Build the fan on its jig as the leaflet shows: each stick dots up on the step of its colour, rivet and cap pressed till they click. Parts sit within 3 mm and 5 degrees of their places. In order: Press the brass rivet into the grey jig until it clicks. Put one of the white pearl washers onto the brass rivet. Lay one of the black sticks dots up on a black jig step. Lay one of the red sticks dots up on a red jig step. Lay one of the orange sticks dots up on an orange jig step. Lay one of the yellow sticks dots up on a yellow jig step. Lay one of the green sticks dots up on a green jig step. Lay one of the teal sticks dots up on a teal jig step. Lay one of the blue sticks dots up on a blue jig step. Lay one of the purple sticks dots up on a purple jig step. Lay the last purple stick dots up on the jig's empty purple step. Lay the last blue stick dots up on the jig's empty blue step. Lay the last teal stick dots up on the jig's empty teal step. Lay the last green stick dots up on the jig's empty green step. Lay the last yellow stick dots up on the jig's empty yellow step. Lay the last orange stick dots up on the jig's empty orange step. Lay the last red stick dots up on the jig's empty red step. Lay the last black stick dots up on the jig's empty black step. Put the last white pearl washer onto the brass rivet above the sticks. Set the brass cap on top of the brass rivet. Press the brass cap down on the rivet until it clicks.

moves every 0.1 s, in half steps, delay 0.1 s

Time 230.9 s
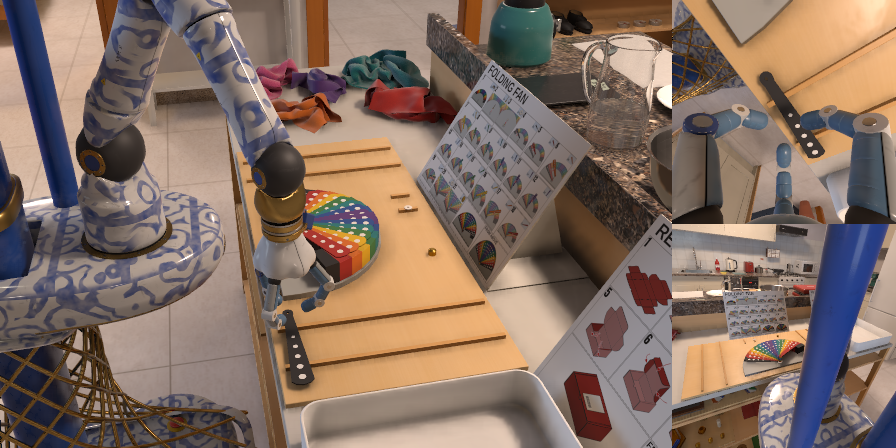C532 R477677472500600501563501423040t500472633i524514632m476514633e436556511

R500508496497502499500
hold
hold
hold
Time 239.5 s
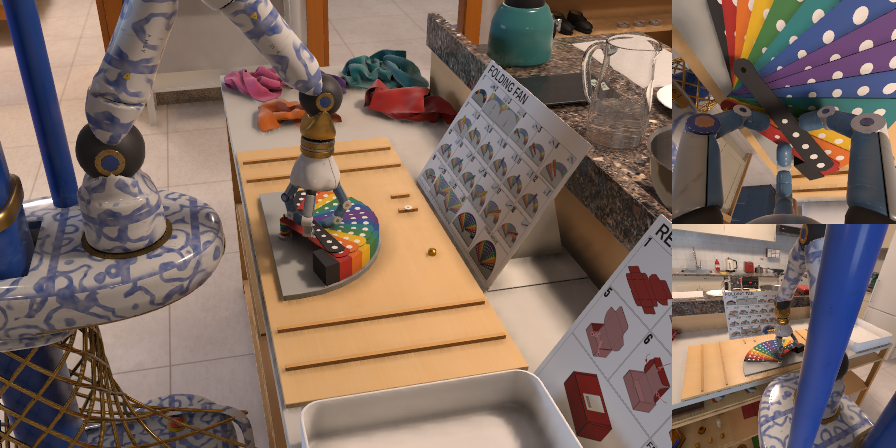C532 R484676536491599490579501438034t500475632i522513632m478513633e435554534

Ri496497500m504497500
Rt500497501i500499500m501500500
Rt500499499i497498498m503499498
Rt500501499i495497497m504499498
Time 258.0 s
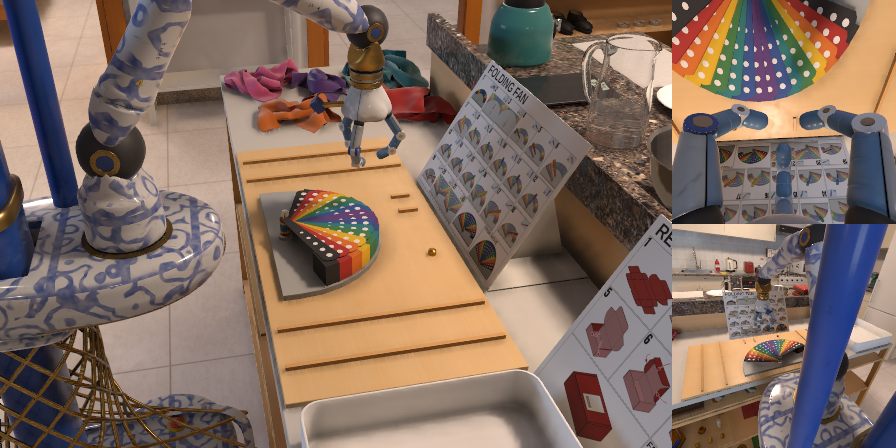C532 R507654560501600500540499592038t500473633i523513633m476513632e441557533

R393520452499522503500t500501499i498499499m502499499
R395520454499522503500t500503499i495497498m505497498
R395522454499522503500t500498501i502501502m498501502
R408524459499518503500
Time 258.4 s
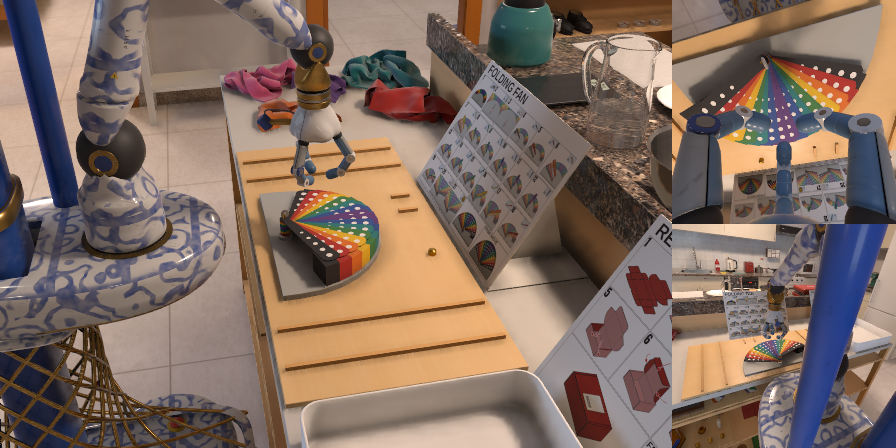C532 R484659550501600500555499584030t500476631i519511631m480511631e422549530

R431526468499514503500
R459522481
R485514493501504502500
R497506499
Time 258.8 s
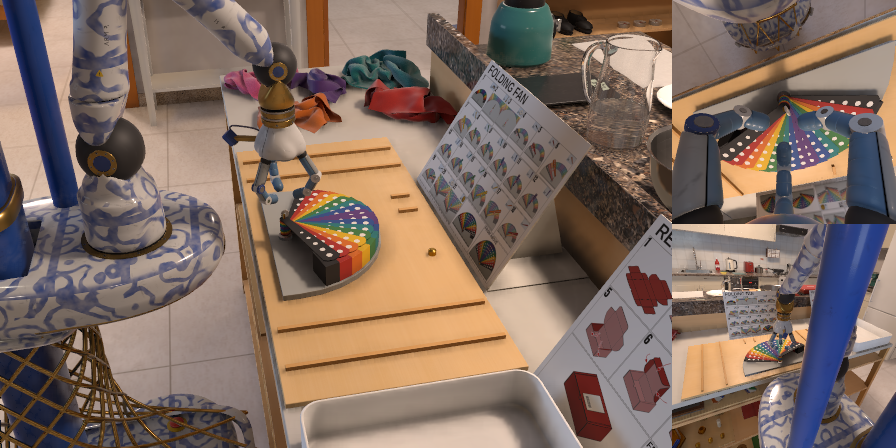C532 R471664544501600500562500579035t500474632i522513633m478513633e411547529

hold
hold
R500500500
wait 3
R500502500500506500500t500506500i496497500m504498500
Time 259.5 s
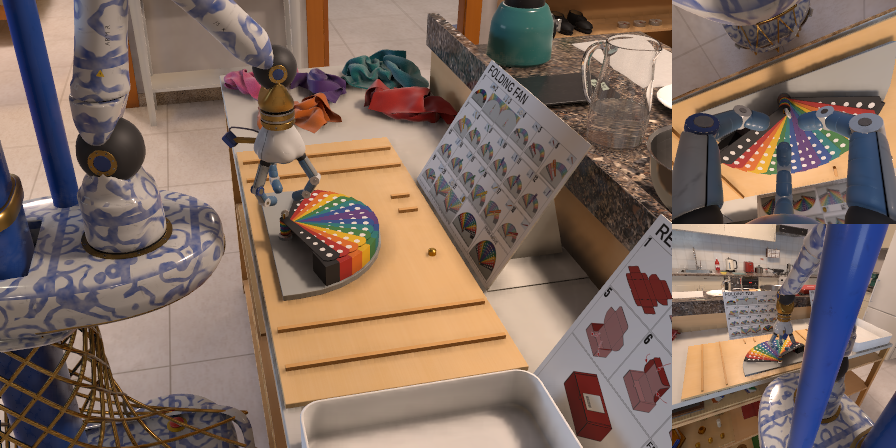C532 R471665544500600500562500578035t500474632i522513633m478513633e412547529

R500504500500514500500
R501506502500522500500i496498500m504497500
R499508503500530500500t500503498i494497497m505497497
R499508503500536500500t500499500i499500500m502499500
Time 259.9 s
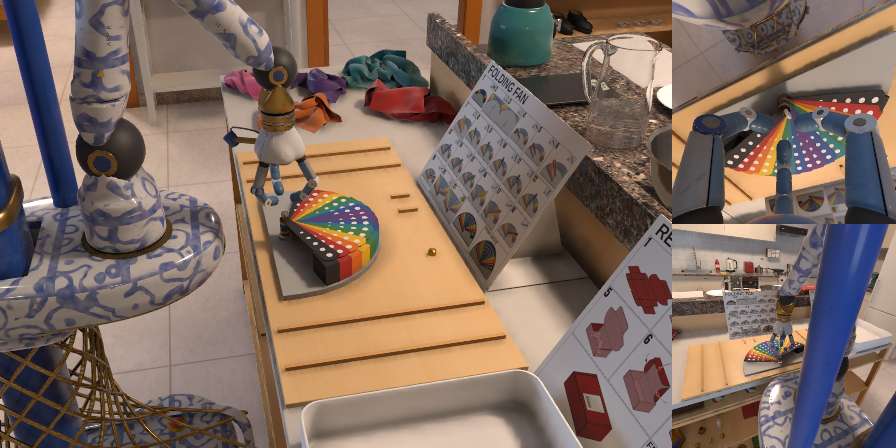C532 R471666544500600500570500571026t500480632i518510633m481511633e413548529

R499508503500536500500t500501499i495497498m505497498
R499508503500534500500t500506497i491495495m509495495
R501508502500530500500t500500501i502501501m499501501
R501506502500520500500
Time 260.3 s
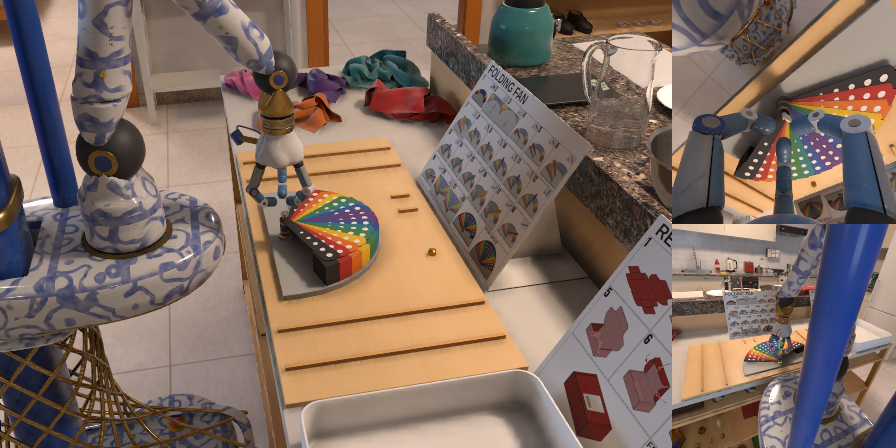C532 R470667545500600500587500550016t500482631i513507630m487508630e414548530

R500504500500512500500
R500500500500506500500
hold
R500500500
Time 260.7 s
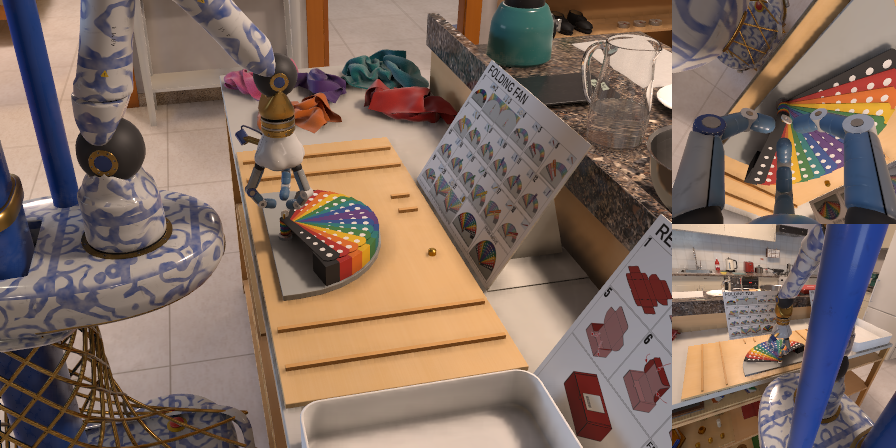C532 R470668545500600500592500540023t500480632i517510632m483510632e415548530

hold
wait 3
R500506500
R500512500
R500516500
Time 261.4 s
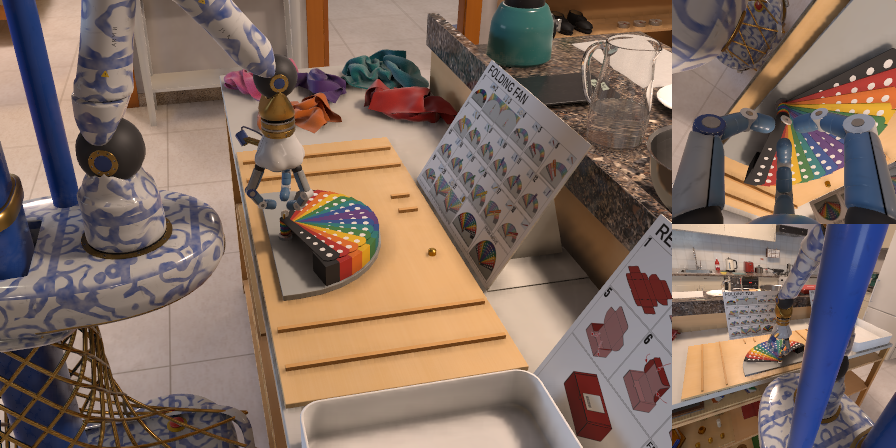C532 R470669545500600500592500540024t500480633i517510633m483510632e416548530

R498518501
R500516500
R500512500
R500508500
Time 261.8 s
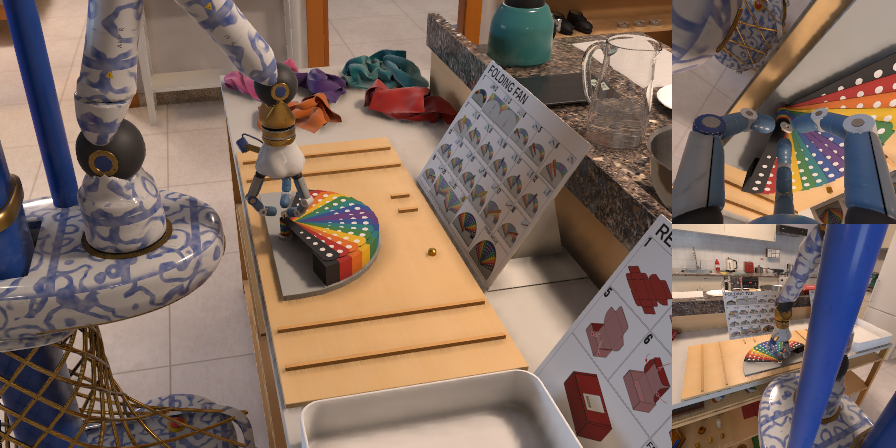C532 R470673545500600500592500540024t500480633i517510633m483510632e419549530

R500504500
hold
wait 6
Rt500505500i496498500m504497500
hold
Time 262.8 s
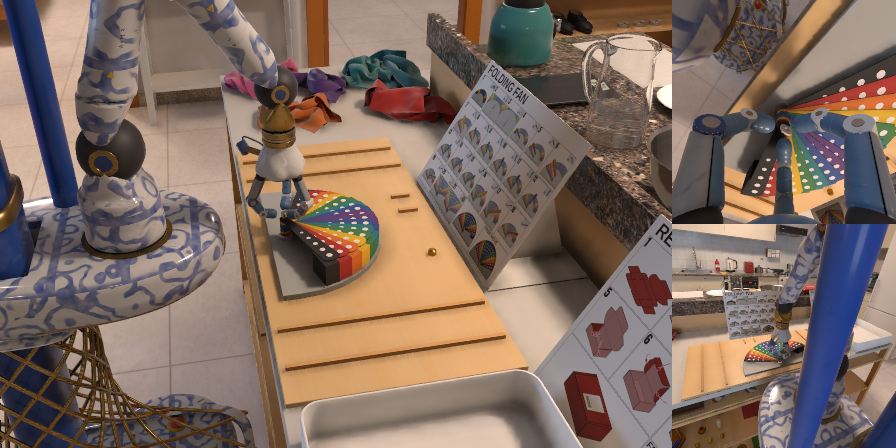C532 R470674545500600500592500540024t500480633i517510633m483510633e420549530

Rt500505500i496498500m504497500
Rt500504500i496497500m504498500
Rt500504500i496497500m504498500
Rt500504500i496497500m505498500
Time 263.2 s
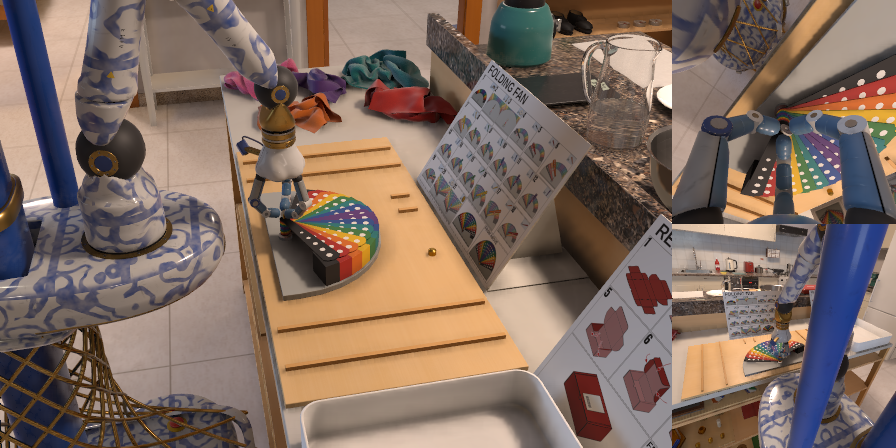C532 R470674545500600500592500540011t500487633i512507633m488507633e420549530

Rt500504500i495498500m505498500
Rt500505500i495498500m505497500
Rt500505500i495498500m500500499
Rt500503500i499499499m501499499
